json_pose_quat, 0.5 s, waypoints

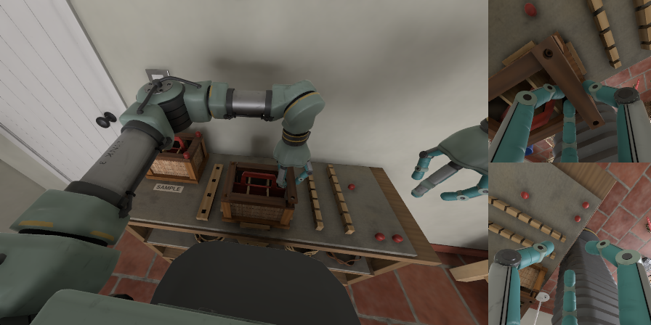R 376 -377 264, 0 0 -100, -100 -2 0, 51, tips 0 -34 147, 29 17 147, -29 17 147. L 431 -81 172, -5 -7 -100, 0 -100 7, 23, tips 0 29 147, 11 -8 145, -13 -8 145. Base. Camera 106 8 568, 69 9 -72, 13 -99 0
{"right": {"position": [0.376, -0.377, 0.264], "rotation": [0.002, -0.714, 0.700, 0.000], "gripper": 0.051, "thumb": [0.000, -0.034, 0.147], "index": [0.029, 0.017, 0.147], "middle": [-0.029, 0.017, 0.147]}, "left": {"position": [0.431, -0.081, 0.172], "rotation": [0.034, 0.999, -0.002, -0.024], "gripper": 0.023, "thumb": [0.000, 0.029, 0.147], "index": [0.011, -0.008, 0.145], "middle": [-0.013, -0.008, 0.145]}, "base": [0.000, 0.000, 0.000]}

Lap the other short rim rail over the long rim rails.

{"right": {"position": [0.376, -0.376, 0.264], "rotation": [0.001, -0.714, 0.700, -0.001], "gripper": 0.052, "middle": [-0.028, 0.016, 0.146]}, "left": {"position": [0.429, -0.081, 0.160], "rotation": [0.034, 0.999, -0.001, -0.037], "gripper": 0.008, "thumb": [0.000, 0.017, 0.143], "index": [0.010, 0.000, 0.143], "middle": [-0.014, -0.002, 0.144]}}
